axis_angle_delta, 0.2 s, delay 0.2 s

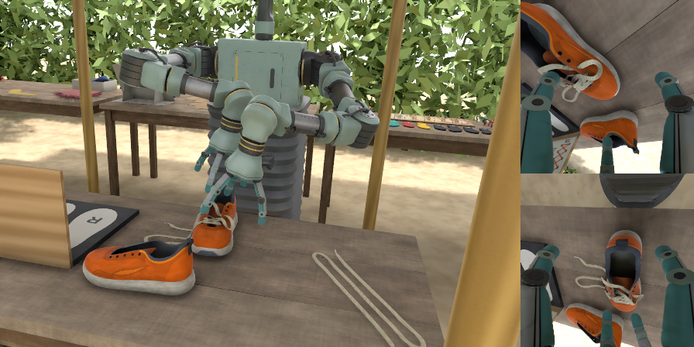R 395 -38 133, 4 -23 -97, 46 87 -18, 142, tips 0 -82 146, 71 41 146, -71 41 146. L 550 52 124, 2 -27 -96, 10 96 -26, 142, tips 0 82 147, 71 -41 147, -71 -41 147. Base. Camera 1478 313 535, -93 -19 -32, -22 97 5

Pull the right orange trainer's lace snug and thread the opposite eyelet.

right position: -0.8 1.5 -4.0; rotation: -0.82 0.08 0.56 4.5; thumb: 0.0 0.0 0.0; index: 0.0 0.0 0.0; middle: 0.0 0.0 0.0
left position: 1.8 -3.1 -3.8; rotation: -0.74 -0.12 0.66 1.5; thumb: 0.0 0.0 0.0; index: 0.0 0.0 0.0; middle: 0.0 0.0 0.0
base: 0.0 0.0 0.0
